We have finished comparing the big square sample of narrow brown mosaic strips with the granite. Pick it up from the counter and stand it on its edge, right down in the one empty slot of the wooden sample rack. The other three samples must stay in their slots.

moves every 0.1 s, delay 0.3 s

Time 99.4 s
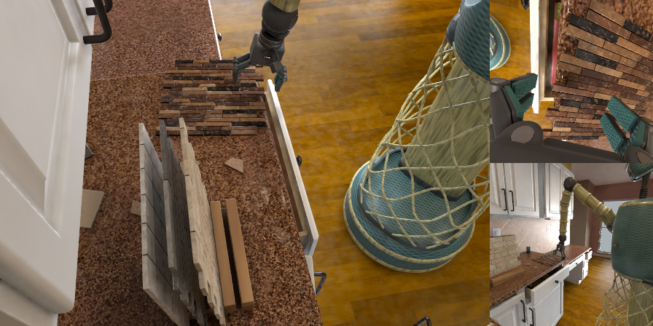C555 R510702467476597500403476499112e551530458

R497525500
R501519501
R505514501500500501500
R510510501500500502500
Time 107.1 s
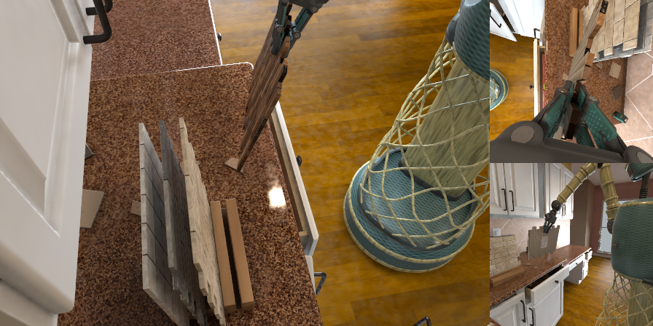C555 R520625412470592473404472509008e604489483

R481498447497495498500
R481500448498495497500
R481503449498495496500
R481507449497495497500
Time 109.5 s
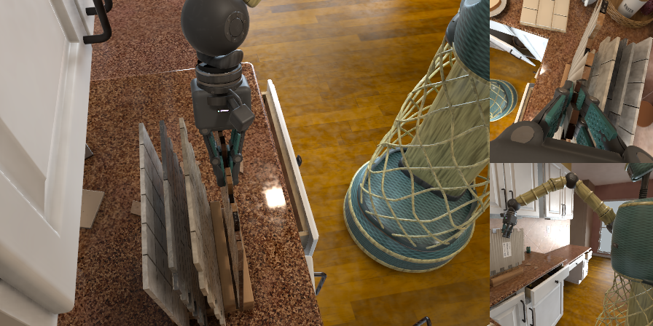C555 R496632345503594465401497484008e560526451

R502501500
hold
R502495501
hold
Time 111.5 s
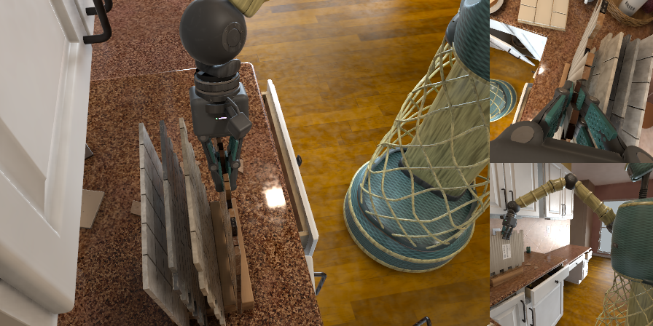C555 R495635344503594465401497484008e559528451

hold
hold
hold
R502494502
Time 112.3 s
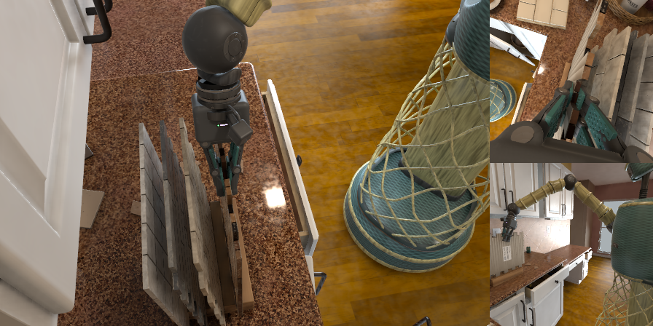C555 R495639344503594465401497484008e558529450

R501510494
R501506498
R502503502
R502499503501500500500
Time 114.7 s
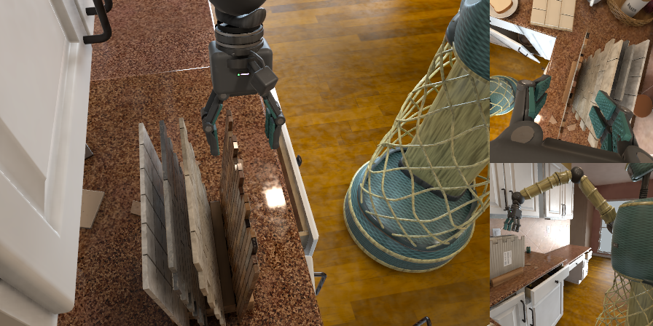C555 R504620352502595469401497484079e569515457

hold
hold
hold
R499500499
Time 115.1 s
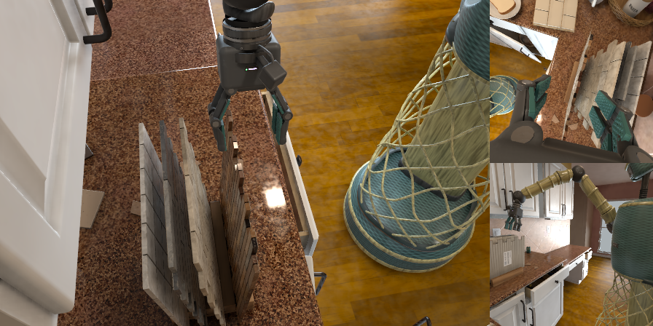C555 R505619353503595469401498484079e570514458

hold
hold
R501500500
hold
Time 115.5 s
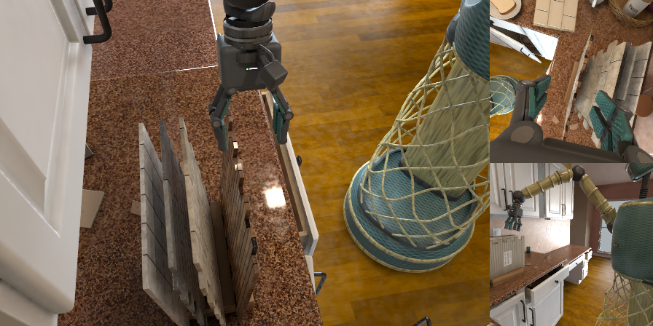C555 R505619353503595469401498484079e570514458

hold
hold
hold
hold
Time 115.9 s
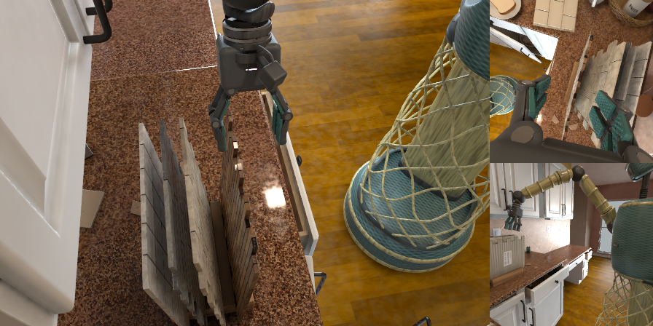C555 R505619353503595469401498484079e570514458

hold
hold
hold
hold
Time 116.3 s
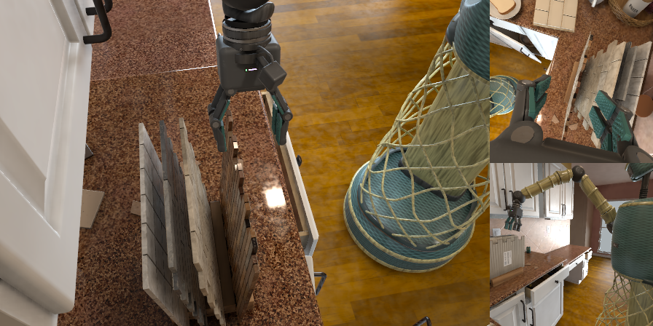C555 R505619353503595469401498484079e570514458

hold
hold
hold
hold
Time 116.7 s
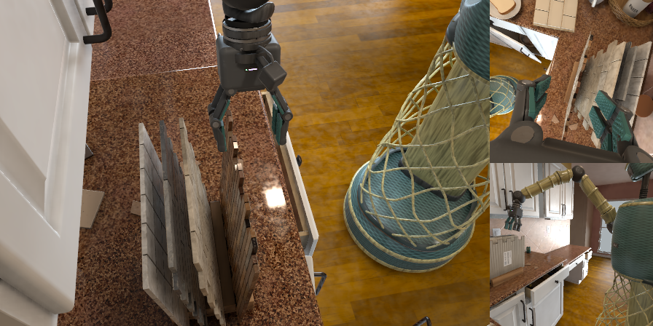C555 R505619353503595469401498484079e570514458

done
